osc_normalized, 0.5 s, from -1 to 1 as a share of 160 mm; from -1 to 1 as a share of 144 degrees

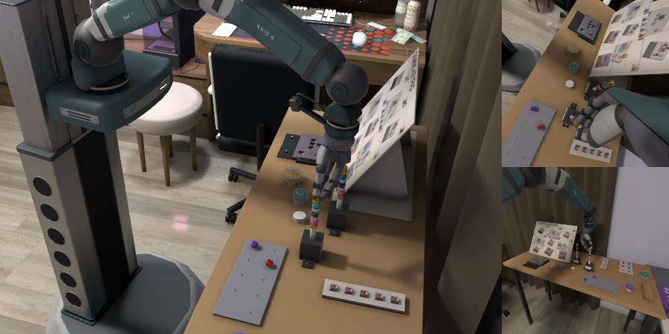R 655 -117 169, -13 -59 -80, 16 78 -60, 6, tips 13 36 124, 24 58 125, 6 56 124. Camera 866 -935 828, -33 74 -58, 91 41 1

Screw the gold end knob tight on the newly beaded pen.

[0.017, -0.017, 0.001, -0.001, -0.001, -0.389, 1.00, 0.000, 0.000, 0.000, -0.002, -0.013, -0.002, 0.003, -0.008, -0.002]
